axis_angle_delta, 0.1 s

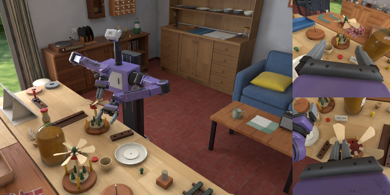R 448 152 1020, 64 19 -74, 26 -96 -1, 11. L 608 358 981, 93 25 -27, 26 -97 0, 94. Base. Camera 1530 1361 1852, -72 -52 -47, -58 81 -1

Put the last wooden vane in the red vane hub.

right position: 1.5 -1.6 -0.6; rotation: -0.02 -0.02 1.00 1.0; gripper: 0.7
left position: 0.0 0.0 0.0
base: 0.0 0.0 0.0
